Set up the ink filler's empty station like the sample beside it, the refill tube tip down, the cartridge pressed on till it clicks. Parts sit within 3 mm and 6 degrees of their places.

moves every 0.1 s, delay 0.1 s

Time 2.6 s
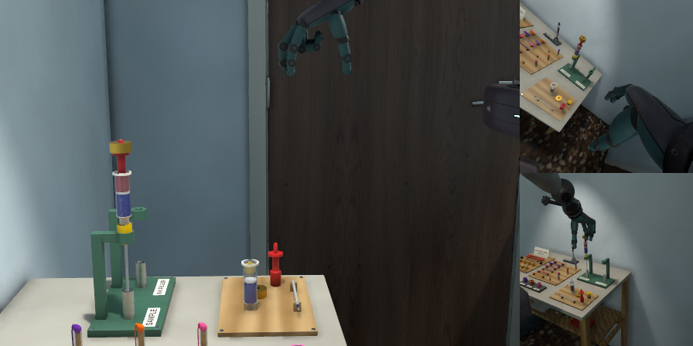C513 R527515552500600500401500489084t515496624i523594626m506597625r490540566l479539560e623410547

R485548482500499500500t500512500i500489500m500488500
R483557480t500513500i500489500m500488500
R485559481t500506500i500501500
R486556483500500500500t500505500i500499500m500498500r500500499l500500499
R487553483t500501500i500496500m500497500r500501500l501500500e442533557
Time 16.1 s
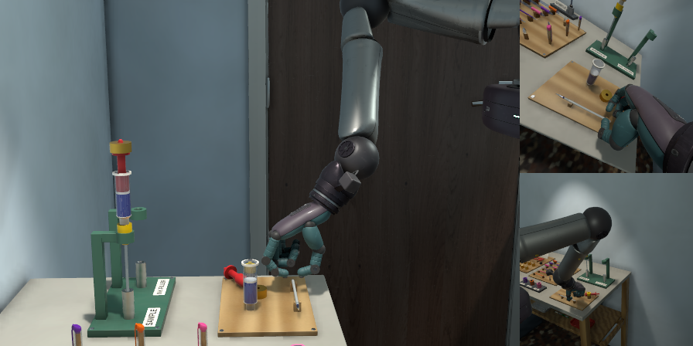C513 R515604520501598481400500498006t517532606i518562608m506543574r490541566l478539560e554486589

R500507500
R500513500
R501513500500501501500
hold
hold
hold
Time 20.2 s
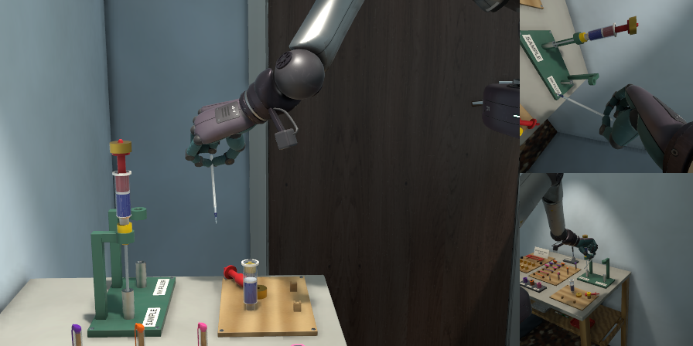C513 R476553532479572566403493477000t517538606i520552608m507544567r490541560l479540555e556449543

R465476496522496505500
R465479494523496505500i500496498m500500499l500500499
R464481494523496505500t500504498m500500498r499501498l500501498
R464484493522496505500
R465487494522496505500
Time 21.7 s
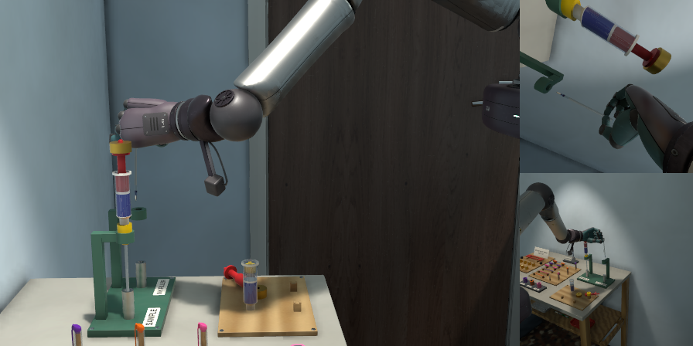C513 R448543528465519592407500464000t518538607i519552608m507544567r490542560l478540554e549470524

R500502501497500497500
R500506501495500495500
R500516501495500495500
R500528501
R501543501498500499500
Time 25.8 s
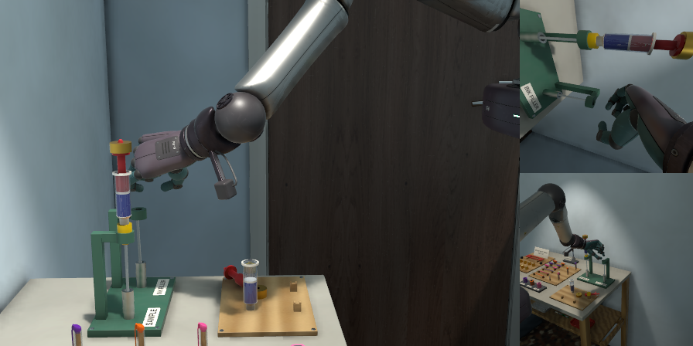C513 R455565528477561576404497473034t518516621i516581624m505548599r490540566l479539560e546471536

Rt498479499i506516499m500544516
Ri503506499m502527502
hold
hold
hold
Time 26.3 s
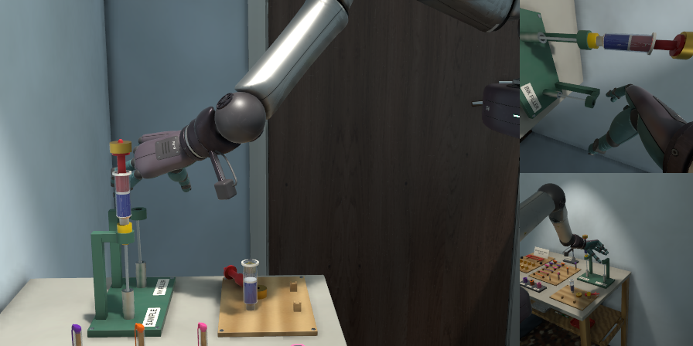C513 R455565528477561576404497473096t515488623i523605625m506605625r490540566l479539560e546471536

hold
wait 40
R512494502499500500500t500515502i500490501m500490500
R522491503497500499500t500518502i500488501m500488500
R532495505491499497500t500516501i500489500m500488500
R535506506485498495500t500511500i500491499m500488500
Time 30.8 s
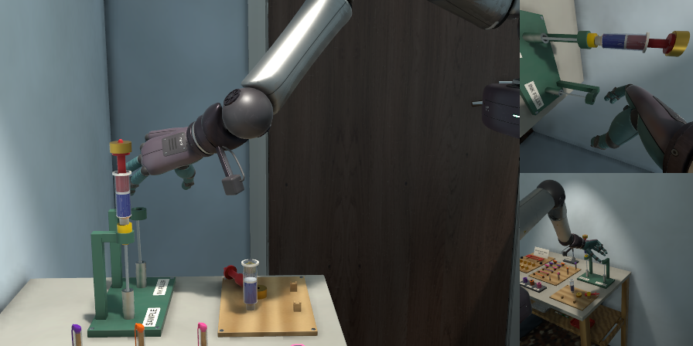C513 R460563529477564574404497473074t515504625i523592626m506594625r490540566l479539560e548465538

R536516507481498493500t500512500i500490500m500488500
R536521507479498492500t500508500i500489500m500488500e506486537
R536523506478498491500i500489500m500489500
R535524507477497491500t500503500i500495500m500495500
R534526507477497492500i500496500m500496500
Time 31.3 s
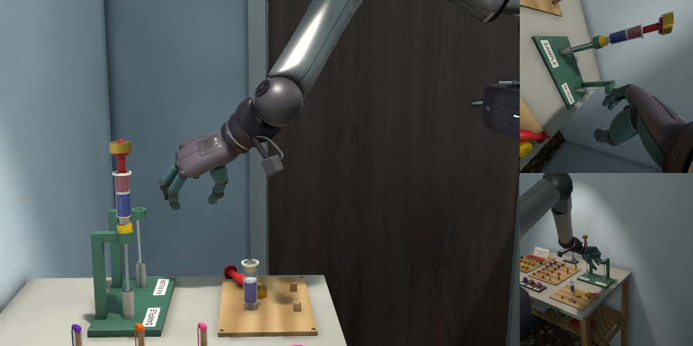C513 R475572530483585550405499470047t515515625i523577625m506577625r490540566l479539560e551458553

R533527507477497492500t500503500
R533528506477497492500t500503499i500497499m500497499
R533528506477497491500t499500500i500499500m501500500e506519555
R533529506477497491500t499500500e507527559
R530529507478497492500e509534560
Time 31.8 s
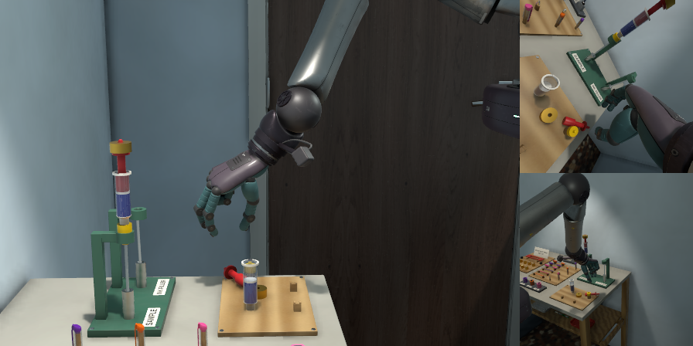C513 R489585531493598519406500466043t515518624i523575625m507575625r490540566l479539560e554463574

R523528505482498493500t500501500e508536550
R515526504487499495500m499500500e506535537
R508518501492499497500e503523520
Re501511508
hold
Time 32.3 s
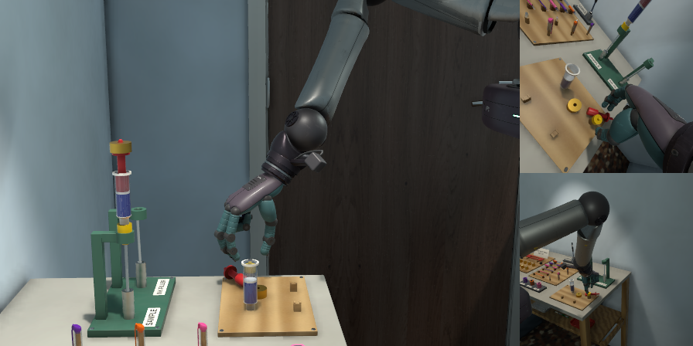C513 R496595532500600500407500464042t515518624i523575626m506576625r490540566l479539560e556475589

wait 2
R500499501
R500500501t500505500i500495500m500495500
R500507501
R501514501t500505500i500495500m500495500
R501516500t500504500i500495500m500495500
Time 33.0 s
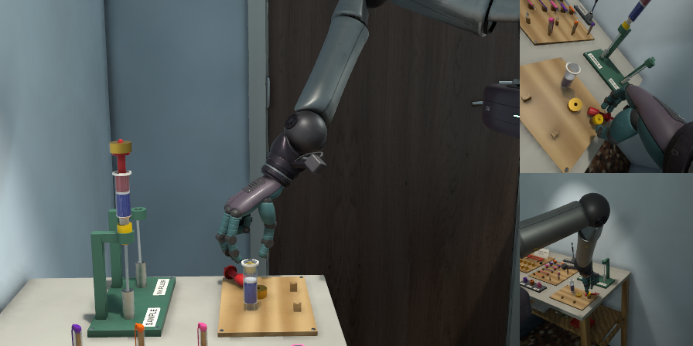C513 R496597532500600500407500464033t515523624i523570626m506571625r490540566l479539560e556477590

R501513500t500504500i500495500m500495500
R501507500t500504500i500494500m500495500
Rt500505500i500494500m500495500
Rt500505500i500494500m500495500
Rt500505500i500494500m500495500
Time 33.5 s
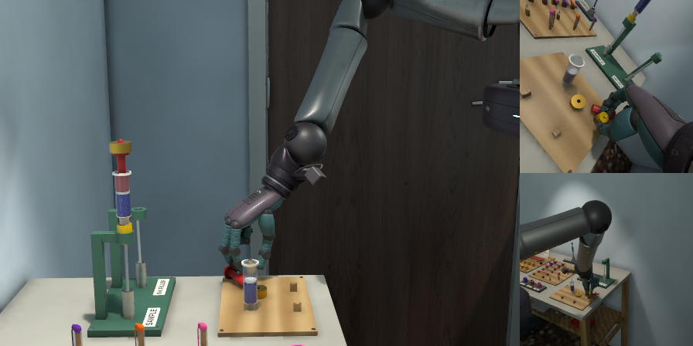C513 R496600532500600500407500464019t515529625i523562626m506563625r490540566l479539560e555481590

Rt500499500i500499500m500495500
Rt500499500i500500499m500495500
Rt501507498i500495498m500498499
Rt501514497i499492498m500497498r500500498l500501498
Rt501516496i499491498m500496497r500500497l501500497
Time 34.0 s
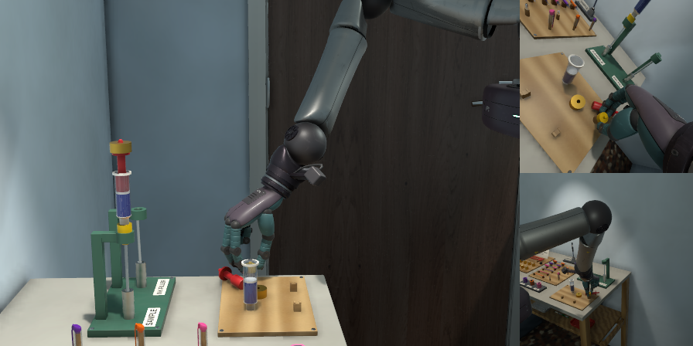C513 R496600532500600500407500464015t515530625i524560626m506560626r490540565l479539559e555481590

Rt501514496l501500497
R500495500m500495497r500500497l501500497
R500483500t502514496r500500497
R497469500i498491497m500494497l500500498e504468491
R487458499r500500497l500500498e502456478
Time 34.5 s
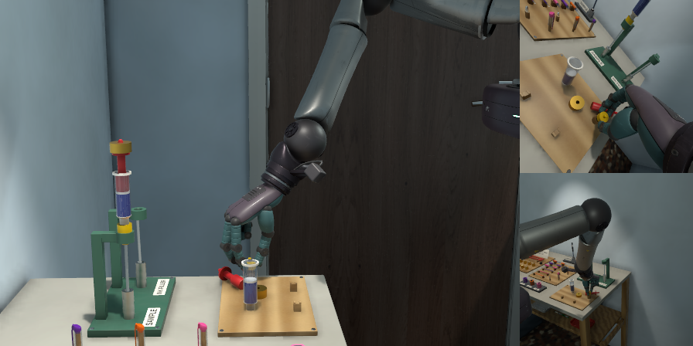C513 R496596532500600500407500464014t514531624i525560626m506560625r490540561l479539555e556476589

R474454497l500500498e499450461
R460455494t503515496r500501497l500501498
R451458493i498490497
R444459492t503516495l500501499
R441459492t502516495r499501499l500501499
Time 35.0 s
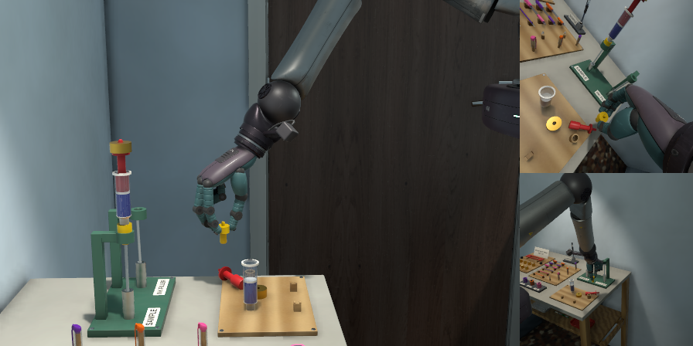C513 R479579531500600500407500464014t515531625i525560626m506560625r490541557l479540552e554457564

R440458491t502517495m500493498
R442460492t502518494i497489496m499493497r500501499l500501499
R445465493r500501499
R451473495t503518494r500502499
R464488497m500493497
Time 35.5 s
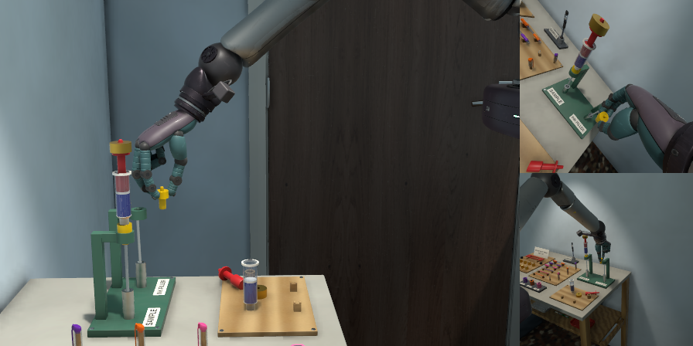C513 R454563527500600500407500464014t515531624i524560626m505559625r490542556l478542551e551460535

R478499499
R490504500
R497502501
hold
hold
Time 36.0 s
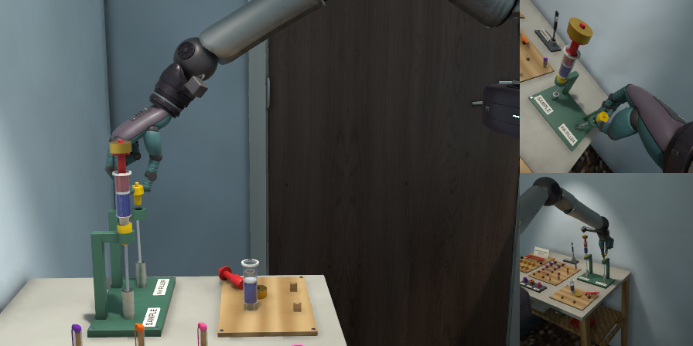C513 R448563526500600500407500464014t515531624i524560626m506559625r490543556l478542551e549465534

hold
R501501502498500501500
R501503502495500500500
R501507503495500500500
R501509502496500500500
R502511501
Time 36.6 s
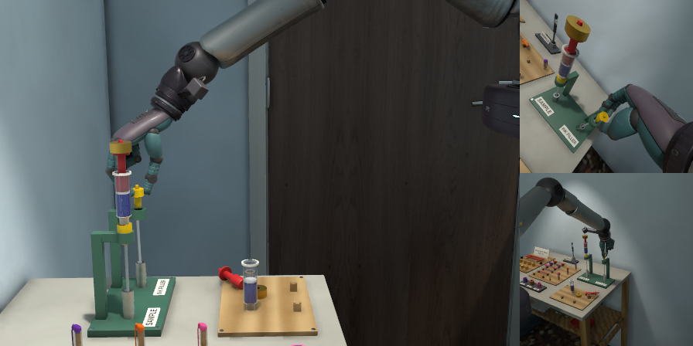C513 R448565526500600495407498464014t515531624i524560626m506559625r490543556l478542551e548467537

R502510500
R501507501
R501503501
hold
hold
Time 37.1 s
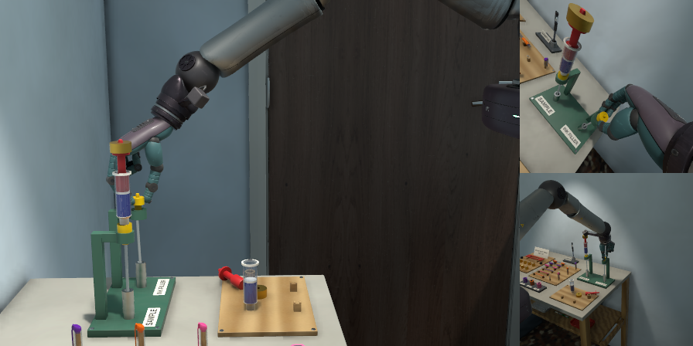C513 R449568526500600495407498464014t515531624i524560626m506559625r490543556l478542551e547468538

hold
R501499500t501509498i499494498m500497499
Rt499500500i500499500m500499500
R501498500t500498500i500502500m500502500
R500497502t500496500i500504500m500504500
R498497511497501501500t500491499i500513499m500511500r500499502l500499501
R495499521494504501500i499511499m500511500r500496504l501497503e497506517
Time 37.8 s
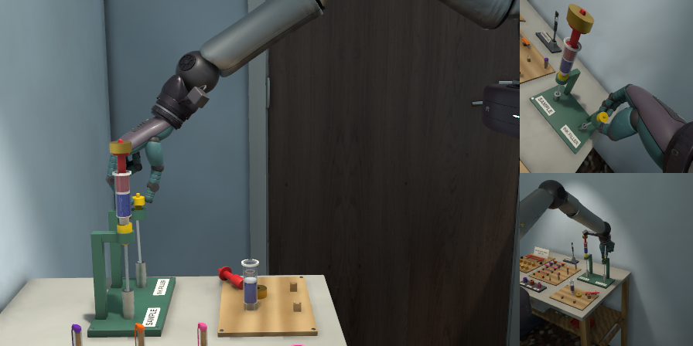C513 R448567527500600495407498464021t515527625i524564626m506563625r490543556l478542551e547468539

R497507530489507502500t500496499i499506499m500507500r500499505l500499504e495509531
R502517533486510503500t500500501r500499503l500499503
R509527529483512504500t500501500i500499500r500501504l500501504
R513534523482512504500t500501500l501499504
R513536510482512504500r500501503l501499504
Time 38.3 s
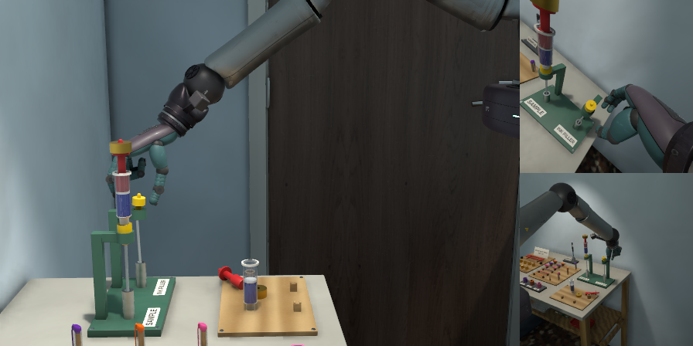C513 R448573537494597477403489477035t515522624i524572625m506572625r490541562l478540556e546472557

R511537499482512504500r500500502
R507533486482512503500
R503529479483512503500r500499501e506552545
R500521476487509503500r500499501e505547530
R500515479491506502500e503537517
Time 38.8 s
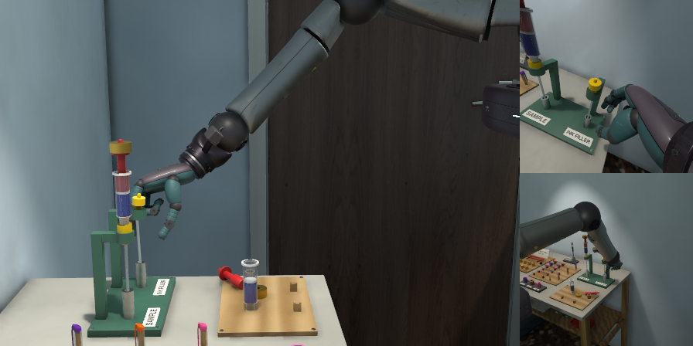C513 R451588533484588455402481498034t515522624i524572625m506572625r490541565l479539559e548490579

R500507487
R501503494
hold
hold
hold
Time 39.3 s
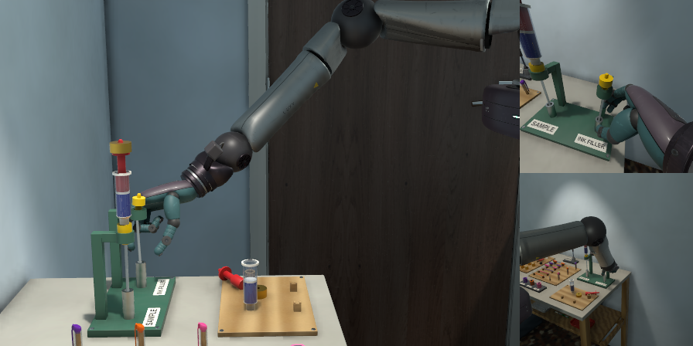C513 R450591529481585451402480503034t515522624i524572625m506572625r490540566l479539560e548495581

hold
R502499499
R502499498
R502499497
hold
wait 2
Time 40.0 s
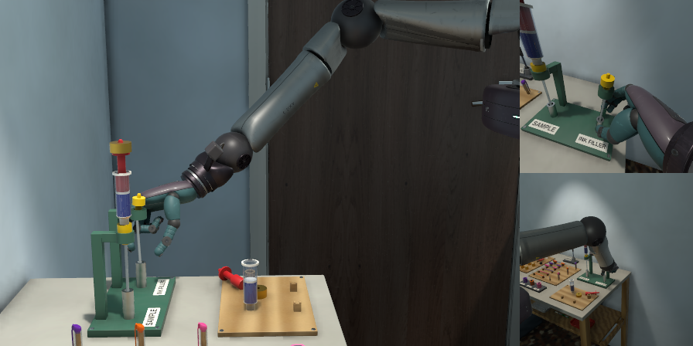C513 R451591528481585451402480503034t515522624i524572625m506572625r490540566l479539560e548495580

hold
R504498501500501500500
R506498501
R507498501
hold
R505499500
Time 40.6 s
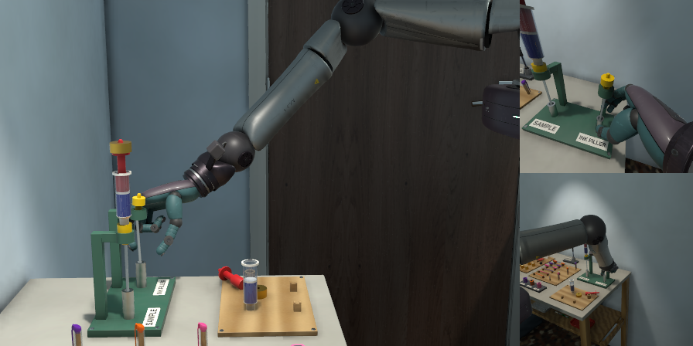C513 R452590529481585451402480504034t515522624i524572625m506572625r490540566l479539560e548493580

R504499500
hold
hold
hold
hold
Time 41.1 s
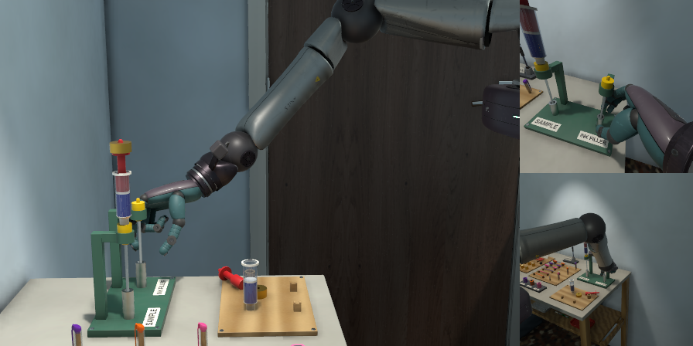C513 R453590529481585451402480504034t515522624i524572625m506572625r490540566l479539560e548492580

hold
hold
hold
hold
R509499508t500493500i500507500m500507500
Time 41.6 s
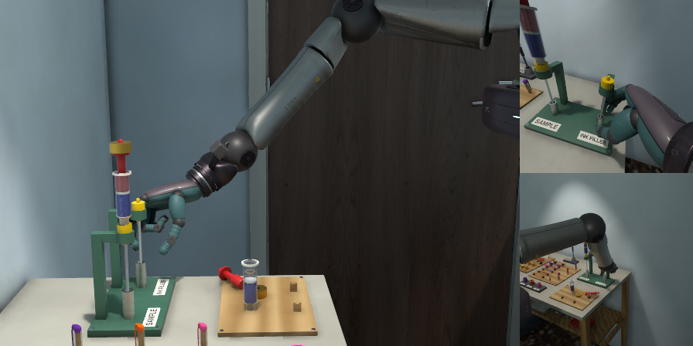C513 R453590529481585451402480503034t515522624i524572625m506572625r490540566l479539560e548492580

R518498514502500500500t500492500i500508500m500508500
R528495510509500499500i500506500e498458479
R534491500515499498500e493440446
R537487489521499497500e493431413
R538484485524500497500e500436393
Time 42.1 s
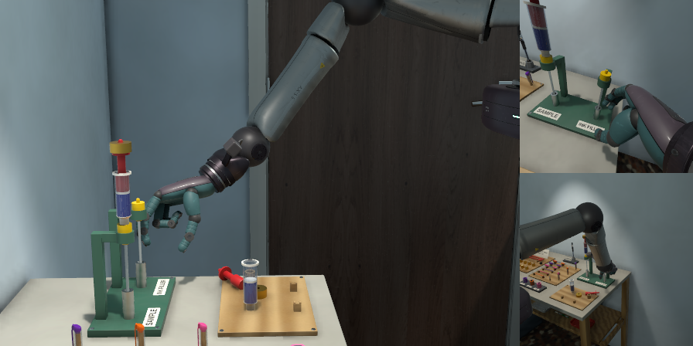C513 R462589531482590460402481501050t515515624i524579625m506579625r490540566l479539560e547475567

R538482481525500497500e511447381
R538481479525500497500e523461377
R537482477525499497500e534476378
R537483475525499497500e545489380
R536485473525499497500e555502385
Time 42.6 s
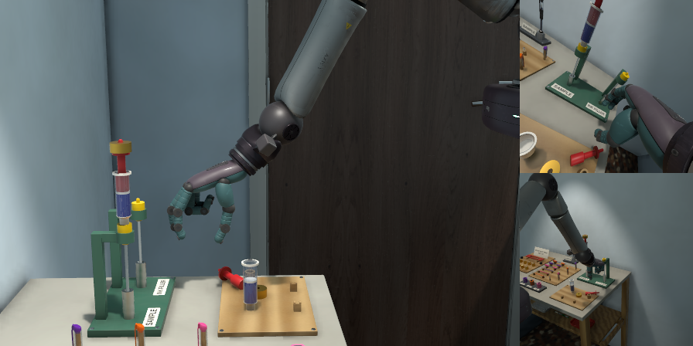C513 R478583524487599493401487494050t515515624i524579625m506580625r490540566l479539560e556459518

R535487470525500497500e562513394
R533490467525500497500e565520408
R530493463525499497500
R526499461525499497500
R522505460525499497500e546529455
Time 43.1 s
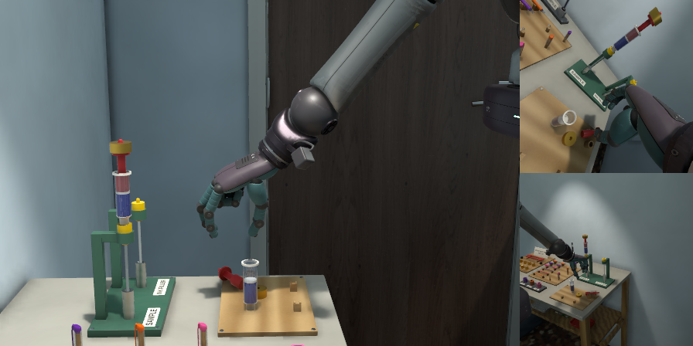C513 R492579512492596528401494490050t515515624i524579625m506580625r490540566l479539560e581466481

R516513468521499498500e530530469
R510518478516499499500e514527482
R505515490509500500500
R502509497
R501502500501500500500
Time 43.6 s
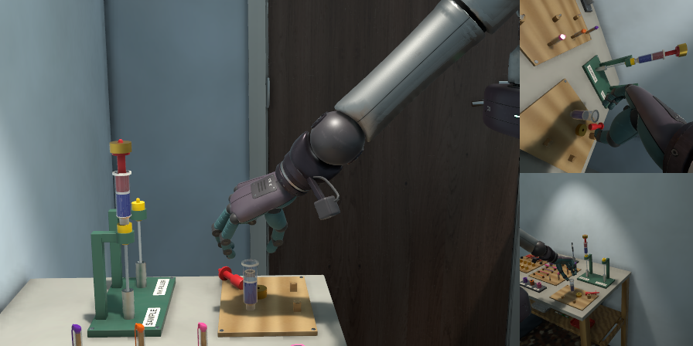C513 R497584502494586551401500488050t515515624i524579625m506580625r490540566l479539560e589475472

hold
hold
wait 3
R500499502
hold
hold
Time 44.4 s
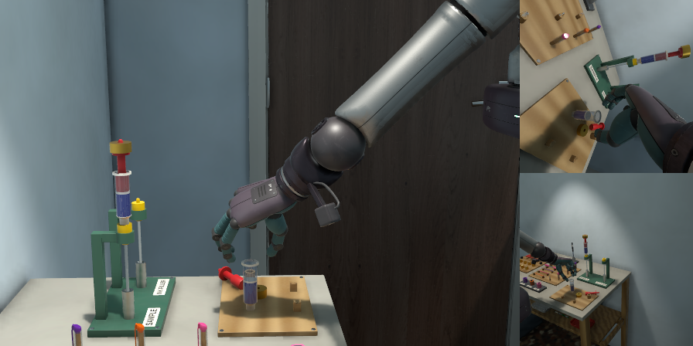C513 R497584502494585552401500488050t515515624i524579625m506580625r490540566l479539560e589475472

hold
R501513502t500505500i500495500m500496500
R500526502t500513500i500488500m500489500e492521499
R500535502i500488500m500489500e490527499
R500532502500499500500t500510500i500488500m500488500e490526500
R501524501t500508500i500495500m500490500e493520500
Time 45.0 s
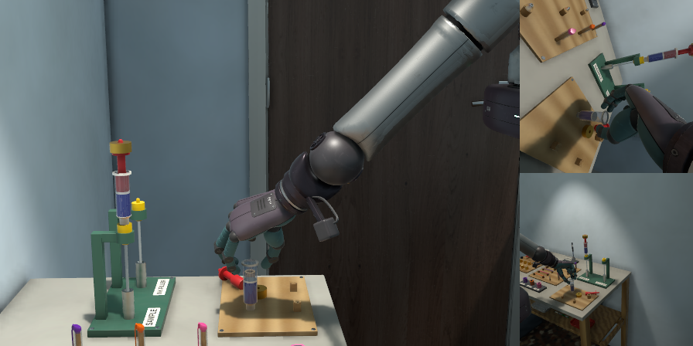C513 R496593502494585552401500488027t515526624i524567625m506569625r490540566l479539560e586483472

R502516501t500502500i500495500m500495500e494513501
R501508500500500500500t500498500i500499500e497505501
Rt501503499i500497499
Rt502509498i499496499m500498499r500500497l500501498
Rt502512497i499496499m500496498l501500497
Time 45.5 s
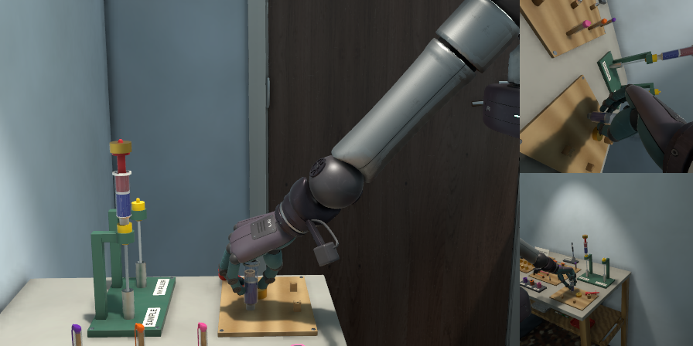C513 R497598502494585552401500488019t515529624i524562625m506563625r490540566l479539559e585486472

Rt501506498i499497499m500498499r500500497l501500497
Rt501506499i499495499m500496499r500500497l501501497
Rr500500497l501500498
R501497502m500497499r500500497l500500498
R500487502i500497499r500500497l500500498
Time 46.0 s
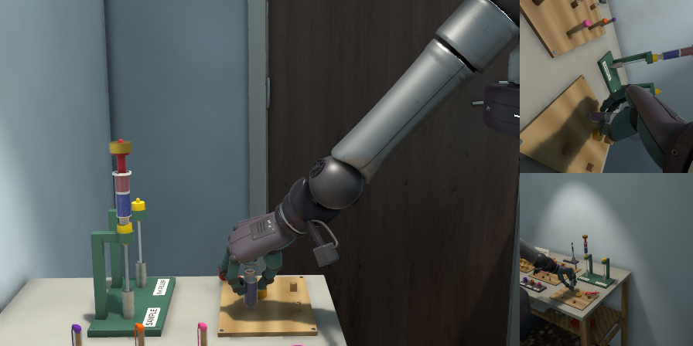C513 R497598502494585552401500488018t515530624i523562626m506562625r490540560l479539555e585486472

R496475503t501506498m500498499r500501498
R486462508l500501499
R475456513t500505499r499502500
R464455519m500498499e472463532
R458457521e469467537
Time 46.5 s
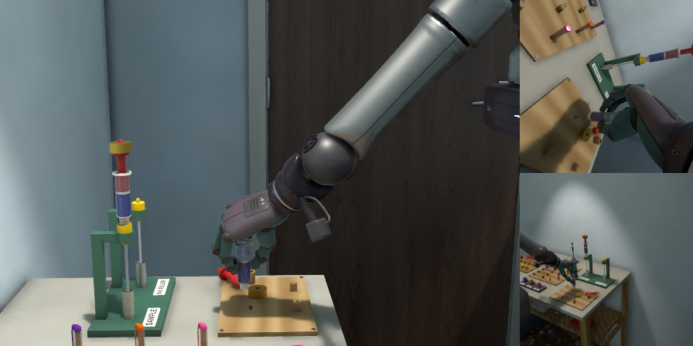C513 R493588504494585552401500488018t515530624i524562625m506562625r490541558l479540553e582476476

R454458523t500505499r500500501l500500501e468472540
R454460523500501500500
R453461524
R453462524
R452461524m500499500
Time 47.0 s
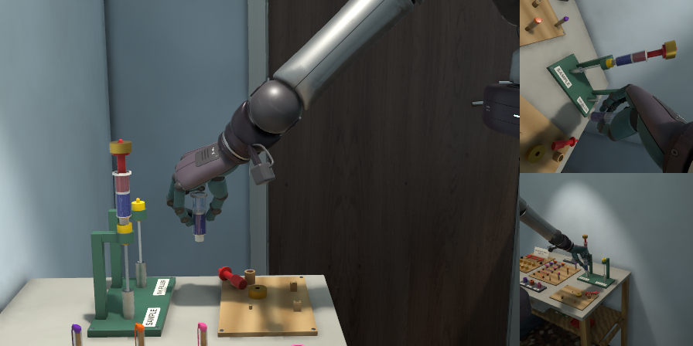C513 R471569514494585552401501488018t515530624i524562625m506562625r490542559l478540554e565462498

R453462523
R455466522499500501500
R460472521
R470485516
R482497511
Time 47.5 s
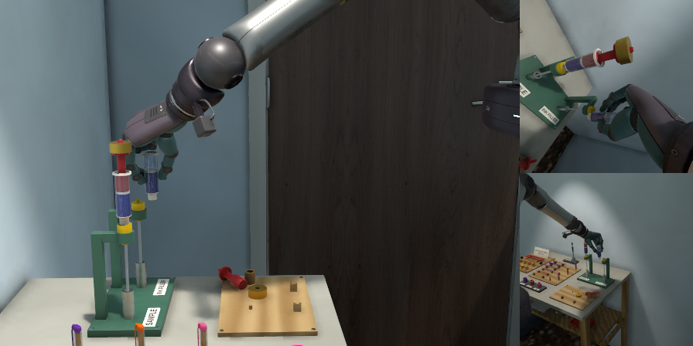C513 R452555523494585552401500489018t515530624i524562625m506563625r490542559l478540554e556462515

R492503505
hold
hold
R501500501
hold
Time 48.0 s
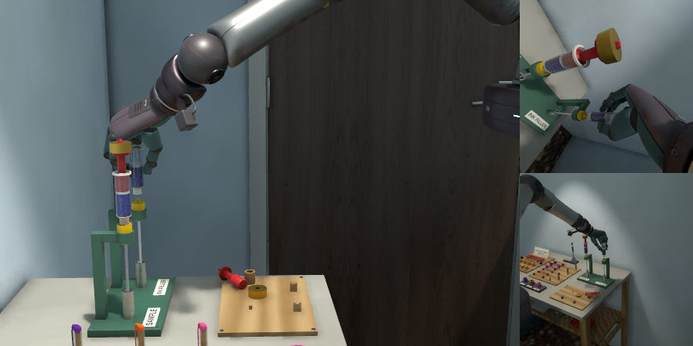C513 R449555525494585552401500489018t515530624i524562625m506563625r490542559l478540554e554464517

hold
hold
R502502501499500500500
R502504501498500500500
R502508501
R502510501
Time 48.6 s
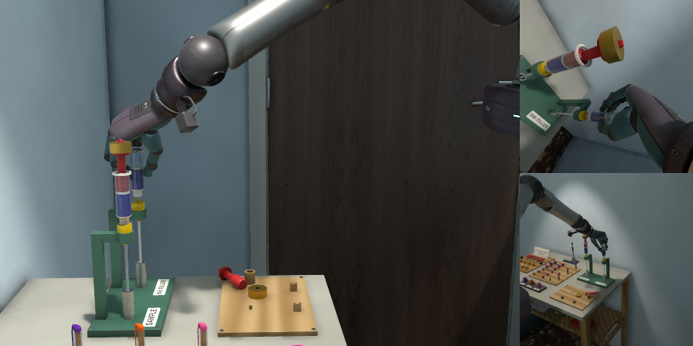C513 R449557525494586550401500489018t515530624i524562625m506563625r490542559l478540554e554464517

R502512501
R503513501t502505499m500497499
R503516502
R504519502t504506499r500500499
R504518502t502506498i499497499l500501499
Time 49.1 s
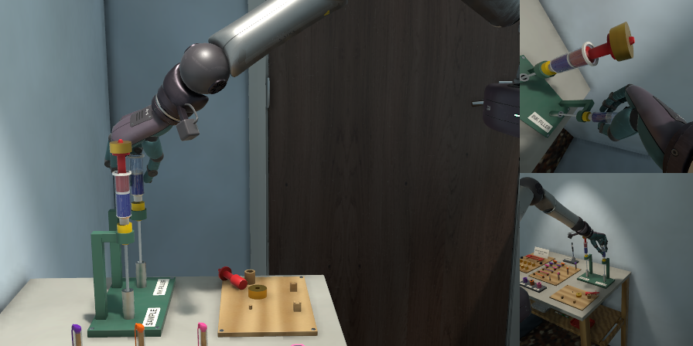C513 R449560525493586550401498489017t514530624i524562625m506562625r490542559l478540554e553466516

Rr500500499
Rr500500499
Rl501500499
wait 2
R504511502498500499500
R503507502497500500500
R502504503
